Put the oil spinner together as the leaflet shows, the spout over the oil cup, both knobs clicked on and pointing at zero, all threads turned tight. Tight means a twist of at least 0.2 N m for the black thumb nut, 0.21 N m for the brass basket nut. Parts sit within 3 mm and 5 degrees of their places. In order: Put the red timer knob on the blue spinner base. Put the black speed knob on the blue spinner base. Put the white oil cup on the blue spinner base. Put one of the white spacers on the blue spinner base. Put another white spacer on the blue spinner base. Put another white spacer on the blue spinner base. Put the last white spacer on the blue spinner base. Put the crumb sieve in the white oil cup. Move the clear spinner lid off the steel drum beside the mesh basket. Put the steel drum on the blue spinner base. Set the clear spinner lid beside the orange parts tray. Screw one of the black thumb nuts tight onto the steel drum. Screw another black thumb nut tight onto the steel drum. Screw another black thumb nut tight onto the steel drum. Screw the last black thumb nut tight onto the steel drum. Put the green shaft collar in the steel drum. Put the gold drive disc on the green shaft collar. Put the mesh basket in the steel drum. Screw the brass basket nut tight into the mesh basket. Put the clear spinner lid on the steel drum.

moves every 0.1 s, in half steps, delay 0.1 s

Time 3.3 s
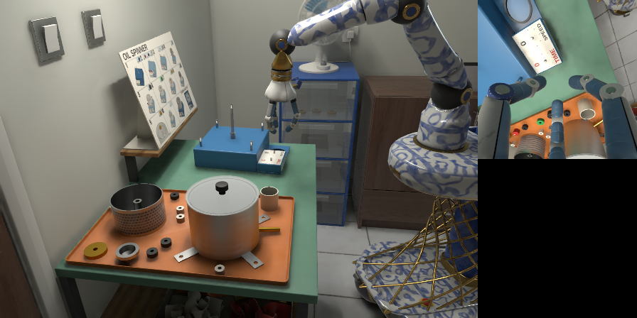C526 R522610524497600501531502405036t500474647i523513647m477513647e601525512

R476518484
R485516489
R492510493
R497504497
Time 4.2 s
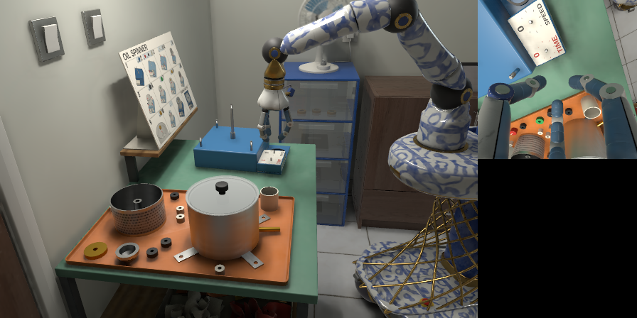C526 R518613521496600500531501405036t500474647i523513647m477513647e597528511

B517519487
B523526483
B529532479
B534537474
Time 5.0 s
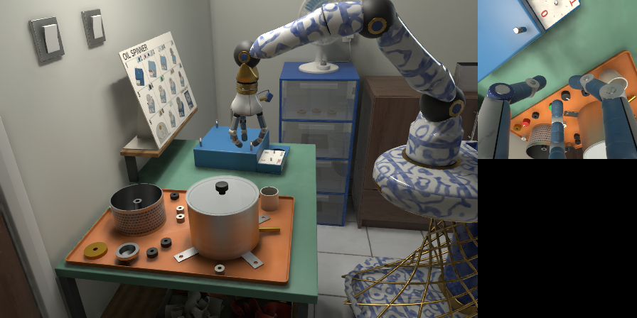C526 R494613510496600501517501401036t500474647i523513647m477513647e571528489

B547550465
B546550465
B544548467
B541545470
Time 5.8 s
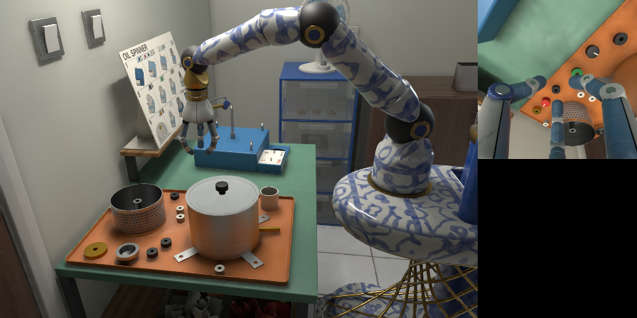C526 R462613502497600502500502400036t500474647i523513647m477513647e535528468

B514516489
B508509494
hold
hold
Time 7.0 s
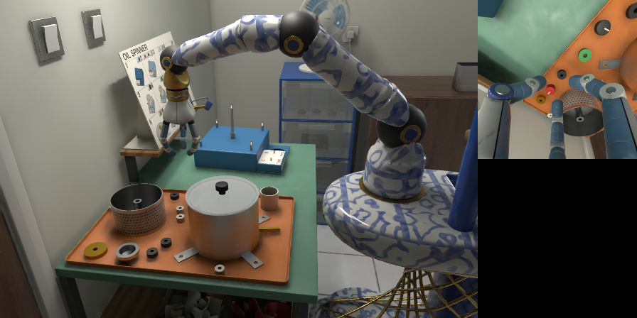C526 R448613498497600502500502400036t500474647i523513647m477513647e524536467

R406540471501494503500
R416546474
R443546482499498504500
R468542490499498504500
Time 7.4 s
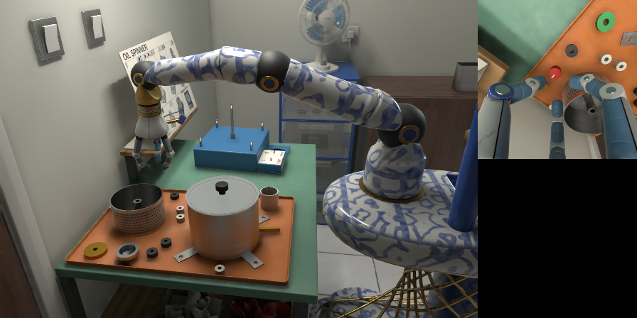C526 R431622493497600502503502400036t500474647i523513647m477513647e512557471

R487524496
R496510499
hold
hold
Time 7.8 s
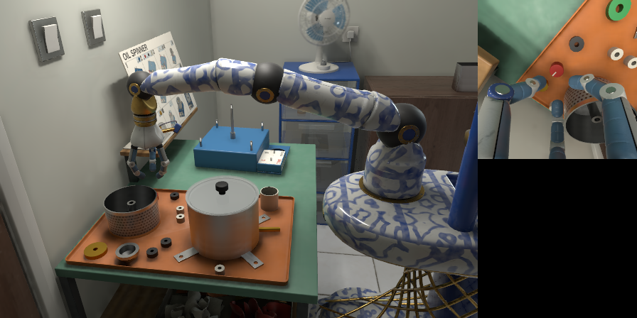C526 R429626492495600502504502400036t500474647i523513647m477513647e511560471

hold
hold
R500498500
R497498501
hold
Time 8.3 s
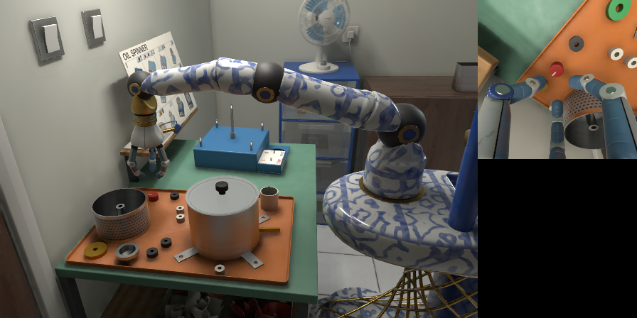C526 R429625492495600502504502400036t500474647i523513647m477513647e511560471

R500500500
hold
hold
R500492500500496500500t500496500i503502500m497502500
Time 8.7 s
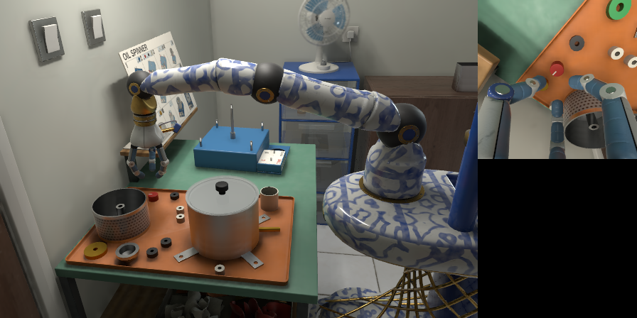C526 R429625492495600502504502400036t500474647i523513647m477513647e511560471

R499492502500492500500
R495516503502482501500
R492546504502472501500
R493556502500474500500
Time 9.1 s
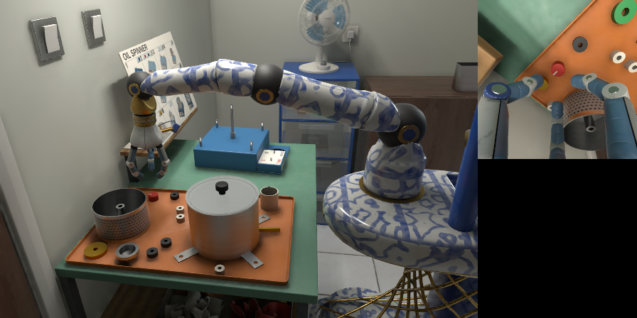C526 R428629492495600502517503401043t500470647i526515647m474515647e510562472

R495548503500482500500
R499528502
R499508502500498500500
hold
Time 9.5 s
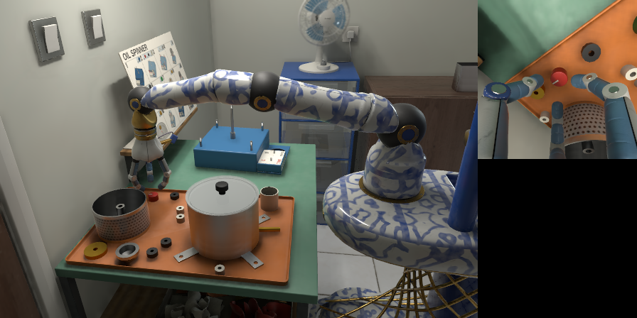C526 R428636493495600502525503403043t500470647i526515647m474515647e509565473

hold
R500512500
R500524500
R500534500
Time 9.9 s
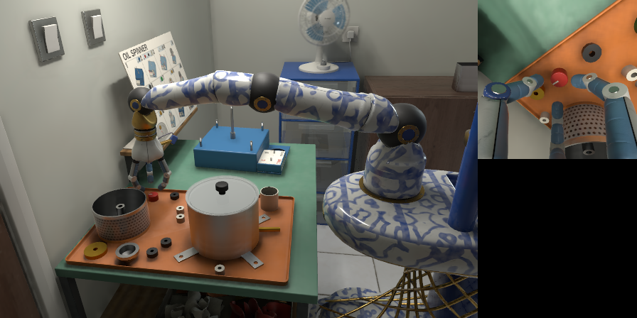C526 R428638493495600502525503403043t500470647i526515647m474515647e509566473

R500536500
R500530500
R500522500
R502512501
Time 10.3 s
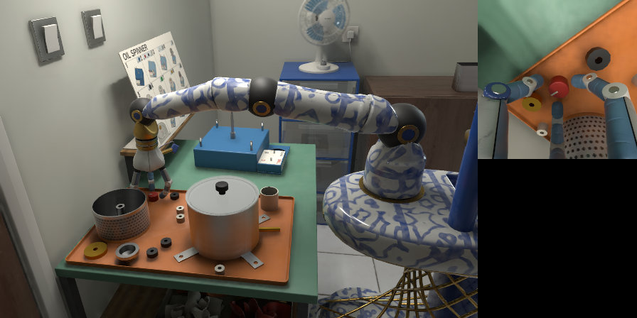C526 R427644493495600502525503403043t500470647i526515647m474515647e508569473

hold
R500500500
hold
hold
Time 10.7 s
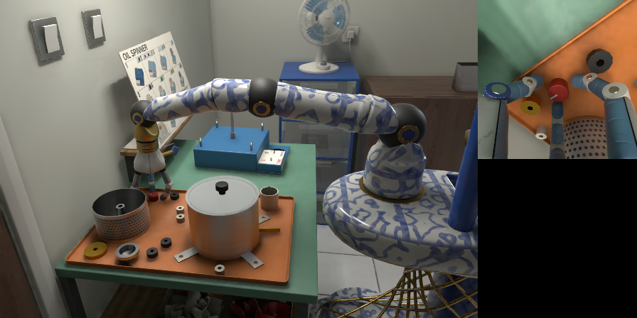C526 R428645493495600502525503403043t500470647i526515647m474515647e508569472

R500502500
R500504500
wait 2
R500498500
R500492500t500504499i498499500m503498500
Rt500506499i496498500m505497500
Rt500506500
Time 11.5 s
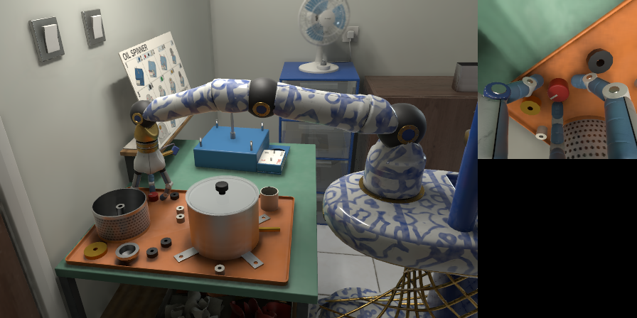C526 R428644493495600502525503403040t500472647i525514646m476514647e508568472

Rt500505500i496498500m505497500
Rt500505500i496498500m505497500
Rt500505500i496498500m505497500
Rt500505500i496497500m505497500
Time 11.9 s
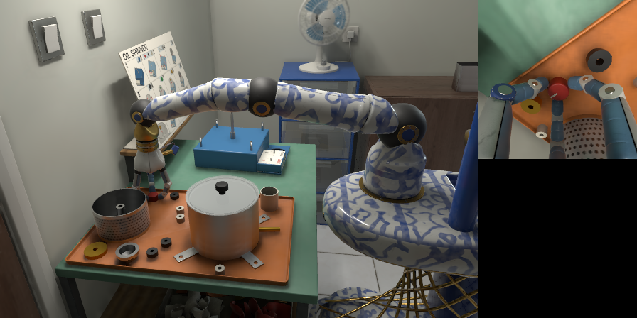C526 R428644493495600502525503403028t500479647i520512647m481511647e508568472

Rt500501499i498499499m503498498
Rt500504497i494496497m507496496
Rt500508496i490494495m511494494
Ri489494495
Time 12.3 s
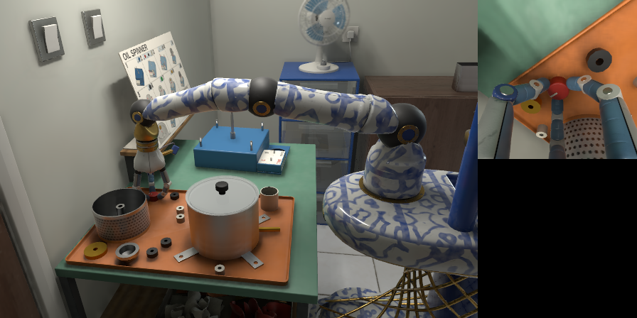C526 R428644493495600502524503403025t500480646i519511646m483510646e508568472

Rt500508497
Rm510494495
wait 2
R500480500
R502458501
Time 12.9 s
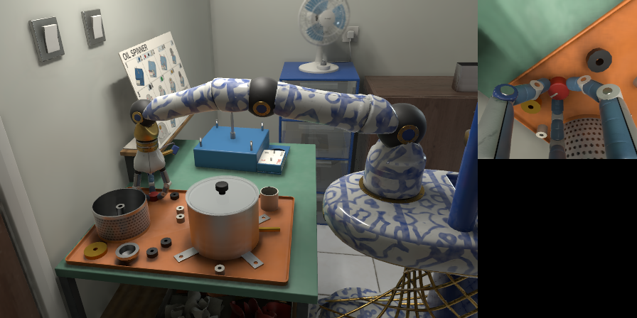C526 R428644493495600502525503403025t500481646i519511646m483510646e509568472

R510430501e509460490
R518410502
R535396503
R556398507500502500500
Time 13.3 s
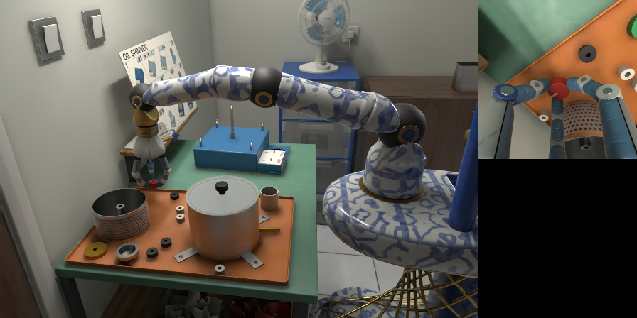C526 R430628493495600502524503403025t500481646i519511646m483510646e513555470

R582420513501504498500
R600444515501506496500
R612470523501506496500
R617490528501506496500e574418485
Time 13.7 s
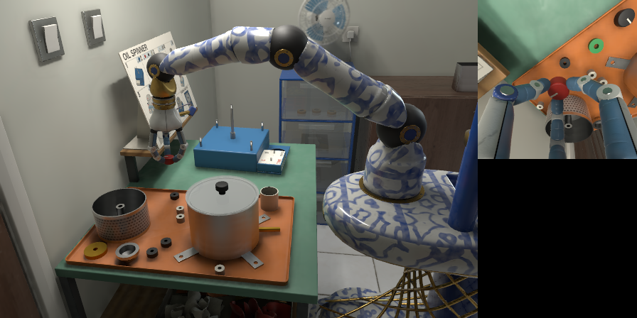C526 R448613496495600502521503402025t500481646i519511646m483510646e528531466

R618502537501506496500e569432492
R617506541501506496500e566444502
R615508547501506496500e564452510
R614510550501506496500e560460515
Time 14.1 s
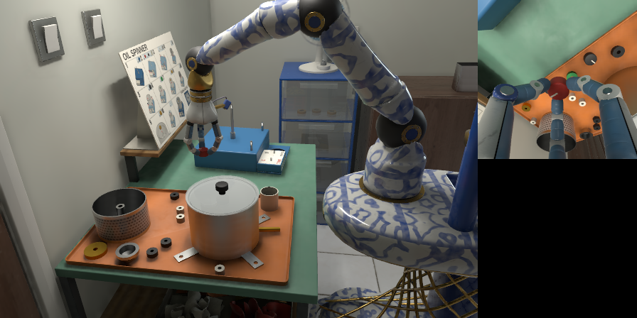C526 R473614503495600502517503401025t500481646i519511646m483510646e543518466

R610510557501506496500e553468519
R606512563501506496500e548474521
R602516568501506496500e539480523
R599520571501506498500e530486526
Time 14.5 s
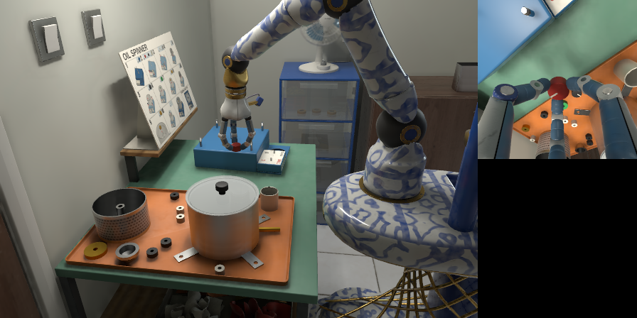C526 R496616515497600503513503401025t500481646i519511646m483510646e554512470

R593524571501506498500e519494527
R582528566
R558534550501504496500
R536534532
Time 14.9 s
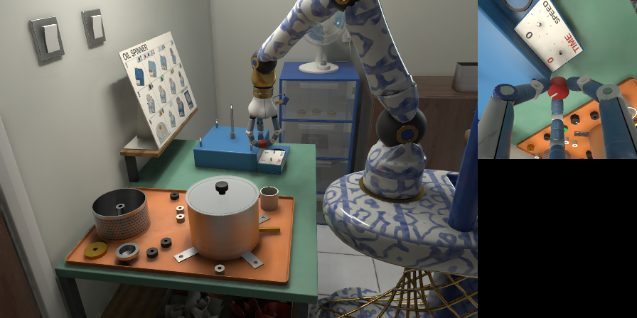C526 R515622529497600503509503400025t500481646i519511646m483510646e556511476

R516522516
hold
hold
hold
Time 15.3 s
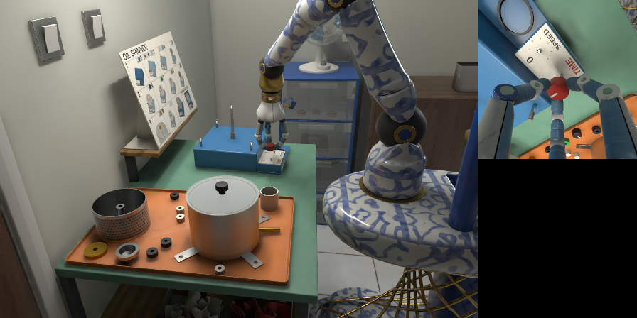C526 R518626532498600503508503400025t500481646i519511646m483510646e555512477

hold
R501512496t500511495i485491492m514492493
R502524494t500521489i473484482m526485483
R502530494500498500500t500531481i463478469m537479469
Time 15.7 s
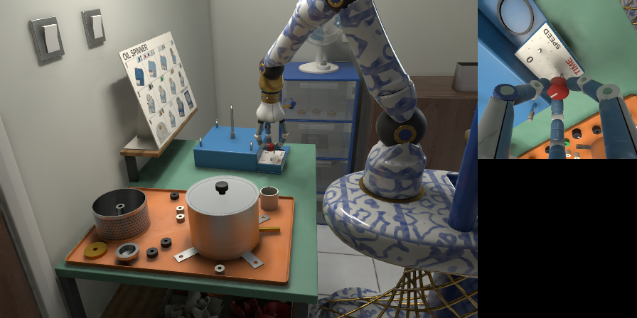C526 R518628531499600503508503400024t500481646i519511646m483510646e553513478

R502532494t500531480i463478468m538479468
R503530499
R503526499
R501516498i462478468
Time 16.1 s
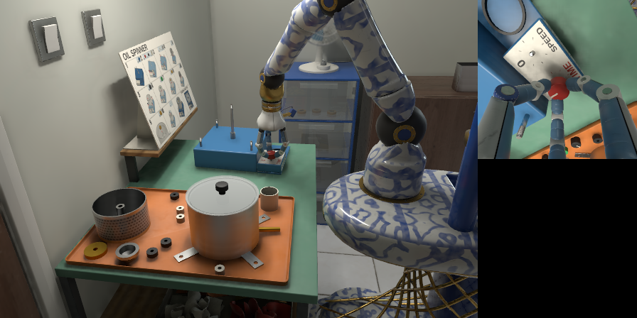C526 R518634531499600503509503400022t500482645i518511645m484509646e550515480

R500506500
R500506500
R500512500
R501516498
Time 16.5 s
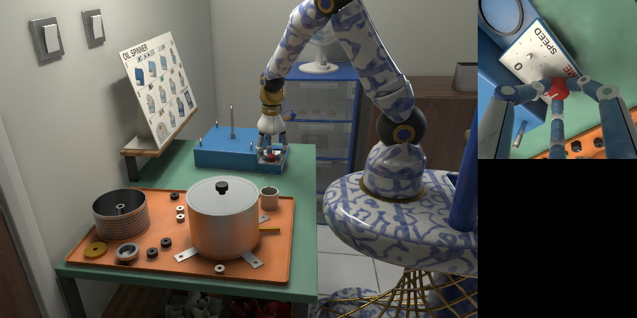C526 R518636531498600503509503400022t500482645i518511645m484509646e550515480

R501520498
R501520498i463478470
hold
hold
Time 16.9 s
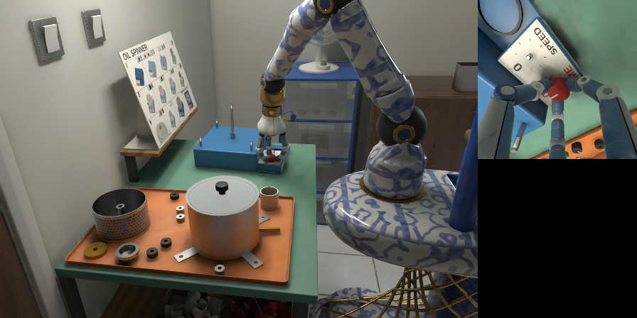C526 R518636531498600504509504400022t500482645i518511645m485510645e549515481

R501510498
R501502498
R501498498
R501496498
hold
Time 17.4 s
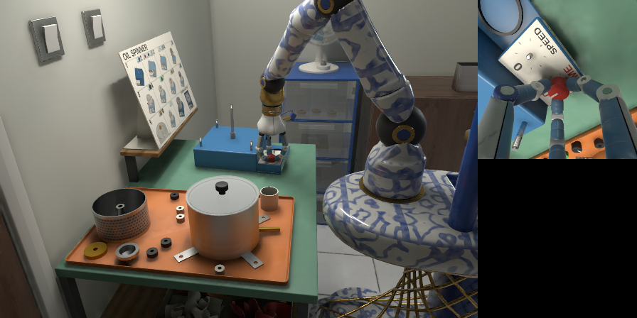C526 R518636531498600503509503400022t500482645i518511645m484509645e550515480

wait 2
R500500500t500524486i470483479m530483478
Rt500509496i489493495m511494494
Rt500499500i500500501m500500501
Rt500499500i501500500m499500500
Rt500499500i501501500m499501500
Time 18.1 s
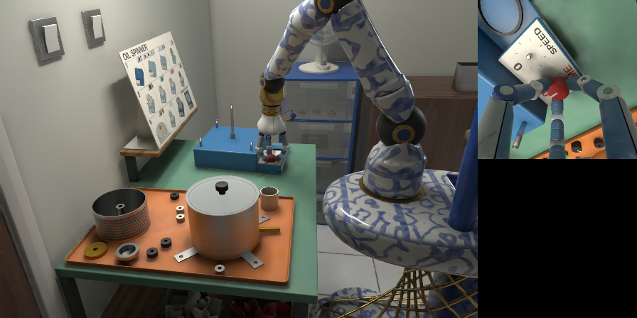C526 R518636530498600503509503400026t500479646i520511646m483510646e550515480

R500500500t500499499i501501499m499501499
Rt500497499i502502499m497502499
hold
Rt500498500m497502500
Rt500498501i500500501m497502501
Rt500498501i500500501
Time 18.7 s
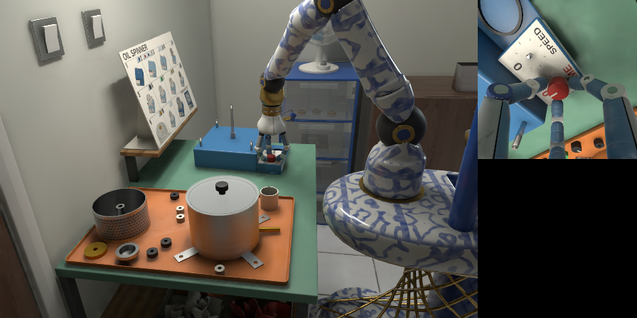C526 R518636530498600503509503400035t500475646i523513646m478513646e550515480

Rt500498501i501500501m498501501
Rt500498501
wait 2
R499478497
R495456494500504500500t500501500i499500500
R485444481496516499500e520484471
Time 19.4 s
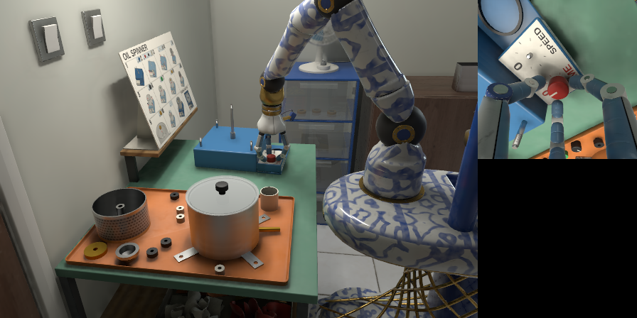C526 R518633530498600503509504400037t500473647i523513646m477513646e553513479

R470448468494528498500e508490467
R450468447490544497500
R436492430489558495500
R424512420488568492500
